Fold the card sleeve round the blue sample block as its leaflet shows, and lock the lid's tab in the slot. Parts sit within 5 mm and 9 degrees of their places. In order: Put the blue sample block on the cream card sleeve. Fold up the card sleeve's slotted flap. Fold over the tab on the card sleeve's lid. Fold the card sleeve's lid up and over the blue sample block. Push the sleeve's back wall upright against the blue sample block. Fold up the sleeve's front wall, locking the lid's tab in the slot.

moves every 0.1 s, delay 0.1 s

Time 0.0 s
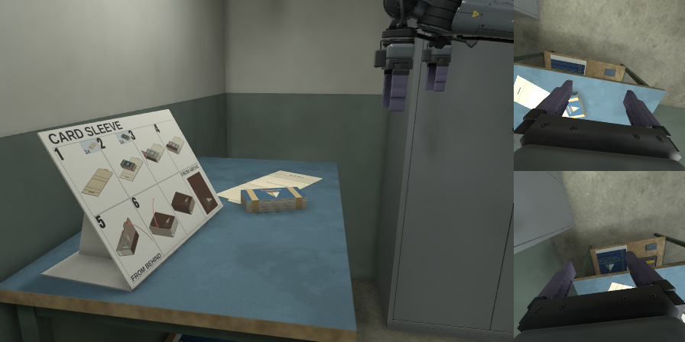C515 R644516552500600500482500402094e696417595 L577521458500600500482500402094e660484424

hold
B501500504
B504499515
B508498530
B512497544
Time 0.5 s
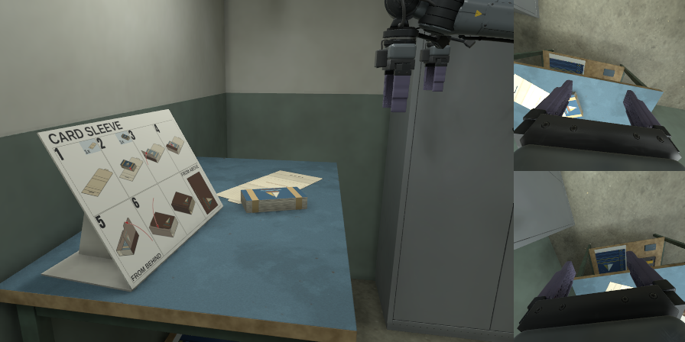C515 R638516549500600500487500401094e688417593 L576521452500600500487500401094e660484422

B515497555
B518496563
B519496569
B519496571
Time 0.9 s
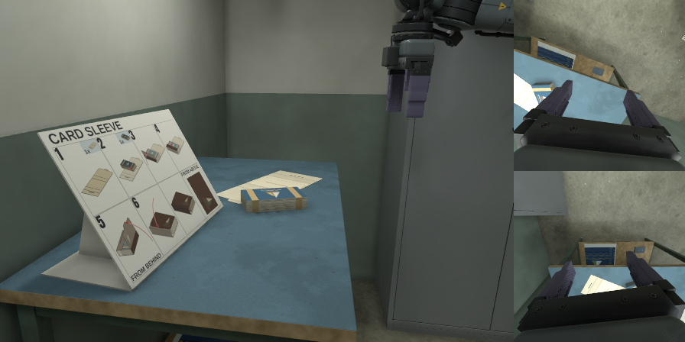C515 R616515531500600500506500400094e657417584 L573521424500600500506500400094e661484410

B519497570
B518497566
B516497558
B513497548
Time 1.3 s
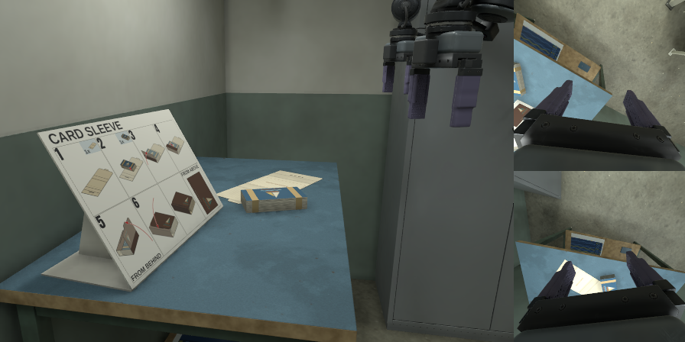C515 R596515507500600500526500403094e626417568 L576521394500600500526500403094e665484398

B509498535
B505498522
hold
hold
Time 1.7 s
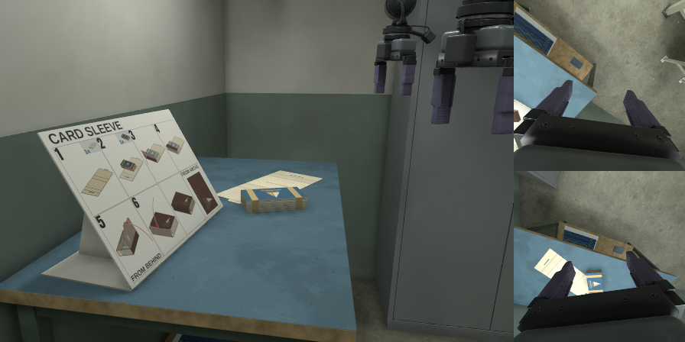C515 R590515498500600500533500405094e615417560 L579521384500600500533500406094e667484395

hold
hold
hold
hold
R489502499500500502500 L503500500498500505500
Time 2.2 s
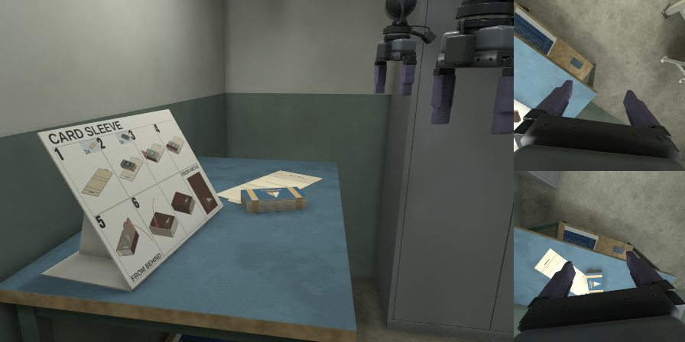C515 R591516499500600500532500405094e616417561 L579521384500600500532500405094e667484395

R475504498499501503500 L506500501496500510500
R460506498498502505500 L510501502495500513500
R447507497498502507500 L510499502495500516500
R440508496497503509500e491502482 L510499502495500516500
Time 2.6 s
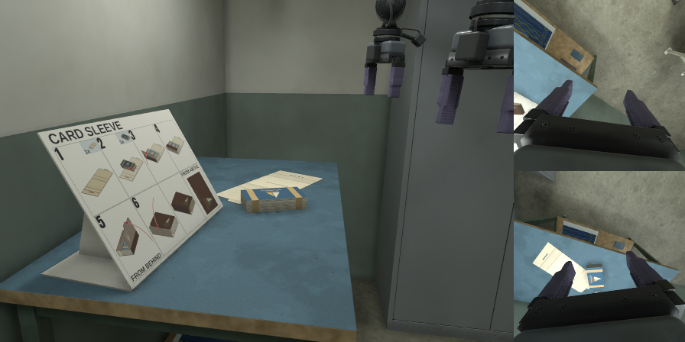C515 R577518498494600498531500405094e613419557 L582521385484599494533500405094e679495394

R437509495497503509500 L510499502495500516500
R434508496497503509500 L510499502495500516500
R435508496498503510500 L510498501494500516500
R436508496498503510500 L510498501494500516500
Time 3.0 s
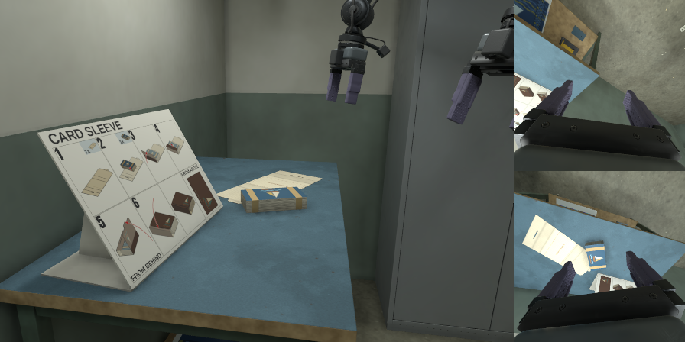C515 R550522496482598495526500404094e608423546 L586520385460591486533500406094e695503389

R436509496498503510500e489513465 L510498502495500515500
R438508496498502509500 L509498502496500513500
R444506496498502509500 L507498502497501511500
R458505497498502507500 L504499501498501506500
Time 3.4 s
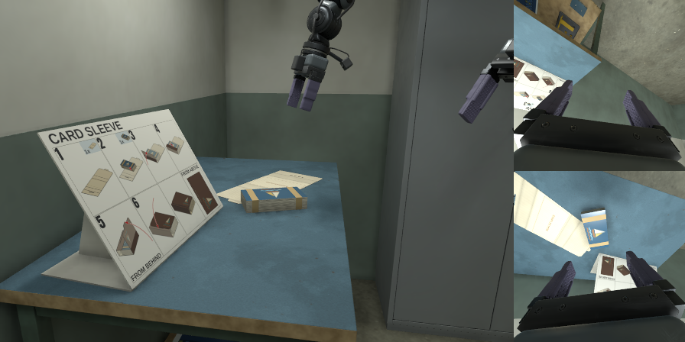C515 R523525495469595493523500403094e604430529 L590519386442579480533500406094e707504377

R472504498499501505500
R485501499
L500500500
R500501501
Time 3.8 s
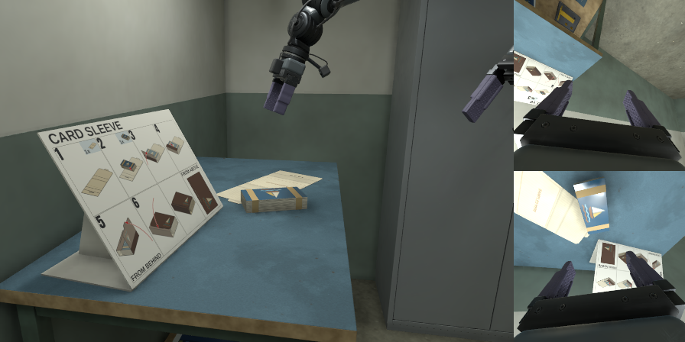C515 R512526494464593492522500402094e604434522 L591519386439577479532500405094e708504376

hold
hold
R500503500e500501500 L500503500e500503499
R500507500e500506500 L500508500e500508499
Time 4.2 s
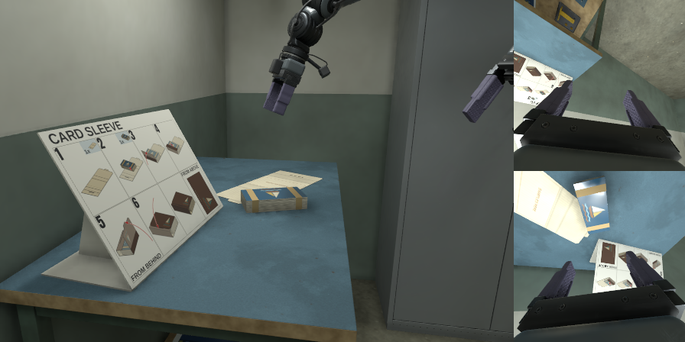C515 R512527494463593492521500402094e604435522 L591519387439577479532500405094e708505376

R500513499e500513500 L500513500e500514500
R500517500e500518500 L500517500e500518500
R500522500e500521500 L500522500e501520500
R500526500e500524498 L500526500e502521499
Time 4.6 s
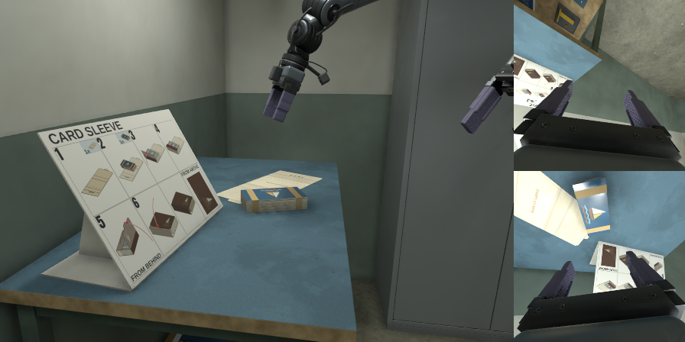C515 R512533494463593492521500402094e604442522 L591526387439577479532500405094e708512376

R500525500e500524498 L501525500e502521499
R500521500e500521500 L501521500e501521500
R499519500e500520501 L499519500e500521500
R500521500e500522500 L499522500e500521500
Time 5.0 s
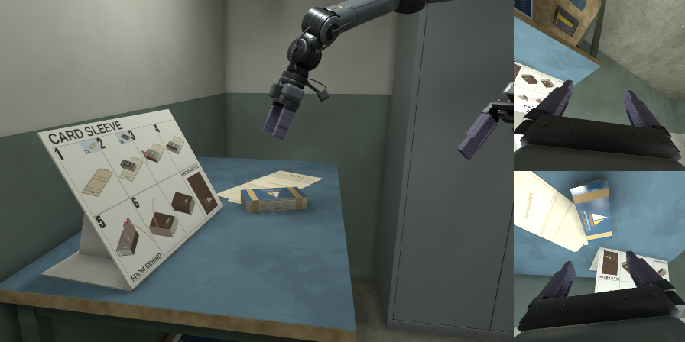C515 R512544494463593492521500402094e604452522 L591536387439577479532500405094e708521375

R500521500e500521500 L500521499e501521500
R500521500e500520500 L501520500e501521500
R500520500e500520500 L500520500e501521500
R500520500e500520500 L500520500e500521500
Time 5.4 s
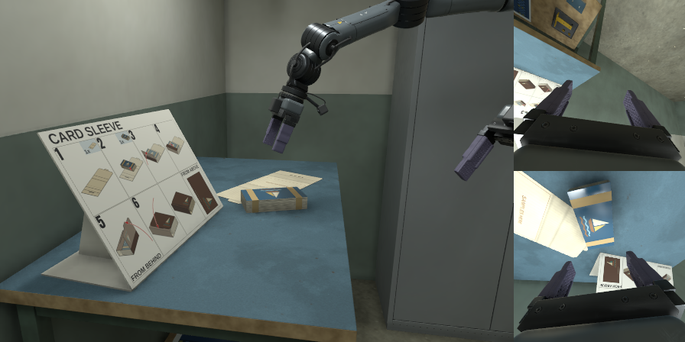C515 R512553494463593492521500402094e604461522 L591546387439577479532500405094e708530375

R500520500e500520500 L500520500e500521500
R500520499e500521500 L500520500e500521500
R500521500e500521501 L500521500e500521500
R500522500e500521500 L500521500e501521500
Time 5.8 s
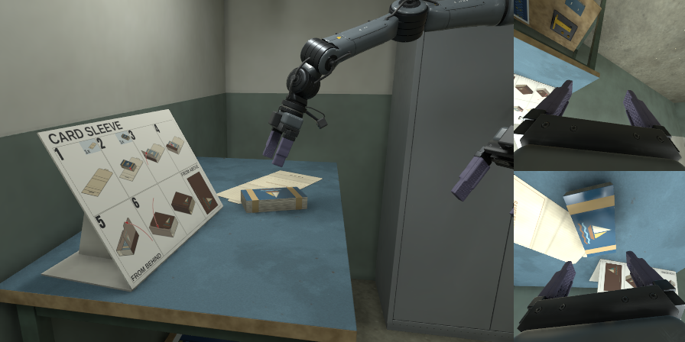C515 R512562494463593492521500402094e604471522 L591555386439577479532500405094e708540376

R500520500e500520500 L500520500e500520500
R500519500e500520501 L500520500e500520500
R500520500e500520501 L500520500e500521500
R500521500e500521500 L500521500e500521500
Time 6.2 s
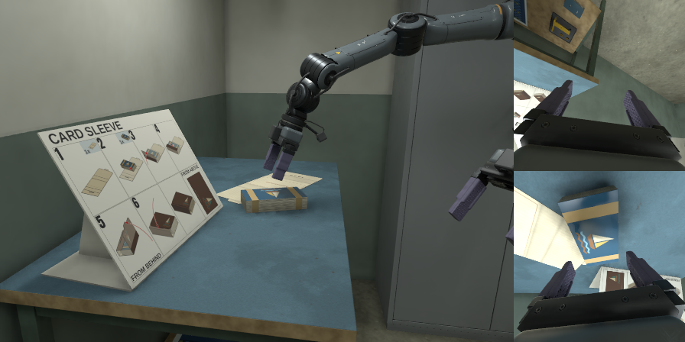C515 R512571494463593492521500402094e604480522 L591564386439577479532500405094e708549376

R500520500e500520500 L500519500e500521500
R500516500e500517502 L500516500e499521501
R500510500e500512503 L500511500e499516501
Le499507500
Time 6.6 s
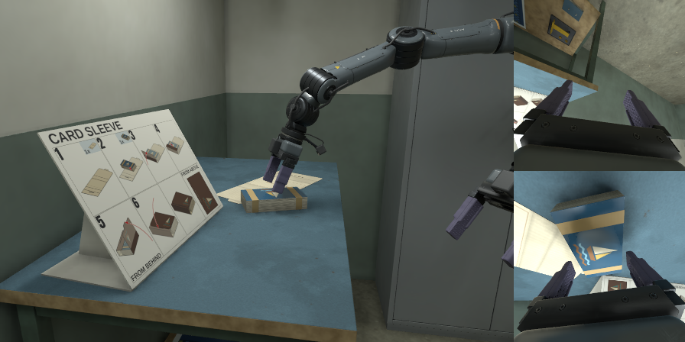C515 R512579494463593492521500402094e604487522 L591572386440577479532500405094e708557376

R499501500
hold
hold
hold
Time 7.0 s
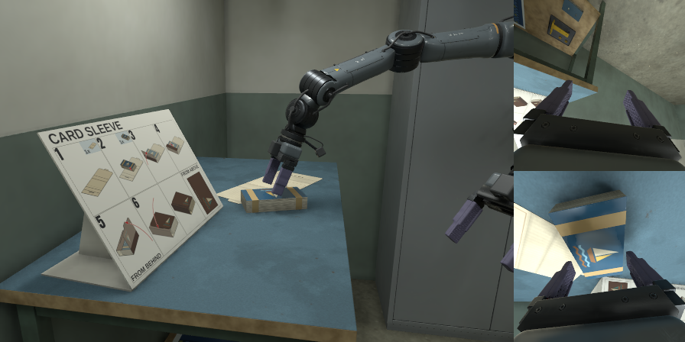C515 R512579494463593492521500402094e604487522 L591572386439577479532500405094e708557376

hold
R501500499503500501500
R502500498506500502500
R502501497508500502500
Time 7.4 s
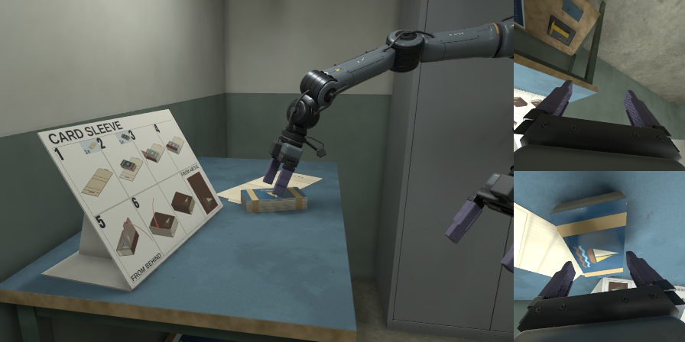C515 R513579494462592496521505402094e604487521 L591572386439577479532500405094e708557376

R501503498506500501500
R500504498
R500506501
R500505502
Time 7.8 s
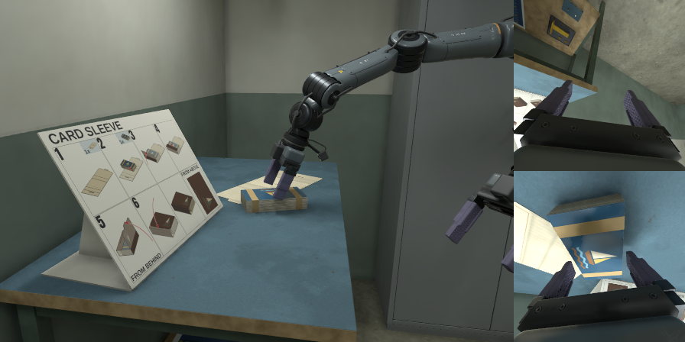C515 R513581493461592501521510403094e604488518 L591572386439577479532500405094e708557376

R500503503
R499503503499500500500
R499504502498500500500
R500505501496500499500
